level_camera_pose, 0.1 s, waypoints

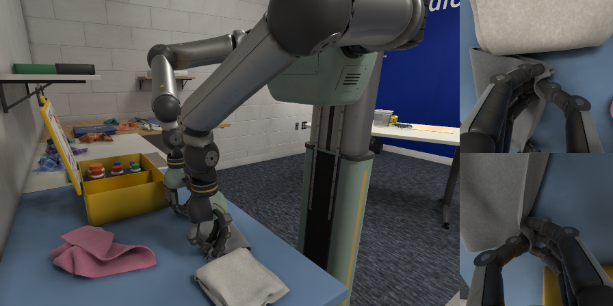R -144 393 724, 5 100 2, -81 5 -58, 3, tips 0 -17 143, 23 -6 144, 0 3 146, -23 -6 142. L -43 390 540, 7 100 4, -88 8 -47, 2, tips 0 11 145, 23 2 144, 0 -9 147, -23 0 145. Base. Camera 412, 0 28 96, 100 -1 0
R464598431505600502419505442003t500500500i500500500m500500500r500500500 L489598385507600504412508453002t500500500i500500500m500500500r500500500 B500500500

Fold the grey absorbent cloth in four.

R466595433504600502419505442000t500515493i500495497m500487495r500499499 L491594386507600503413508452000t500480489i500505497m500514494r500508496
